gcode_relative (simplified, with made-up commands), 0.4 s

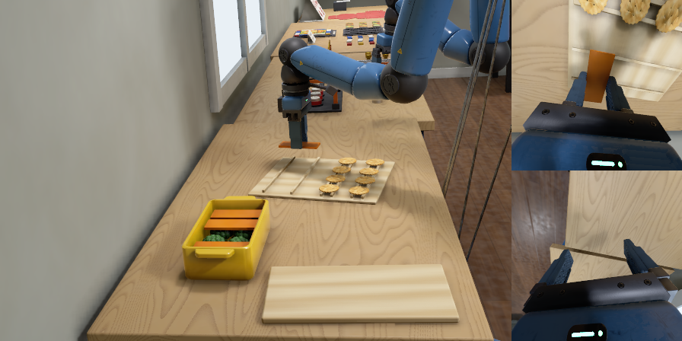R 332 -346 160, 11 -6 -99, 72 70 4, 94. L 469 54 75, 0 0 -100, -10 100 0, 38. Base. Camera -137 1527 568, 42 -84 -33, -90 -42 -7

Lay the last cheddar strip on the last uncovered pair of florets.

T2 G91 G1 X-8.5 Y89.0 Z13.7 A0.0 B0.1 C1.6 S36.7
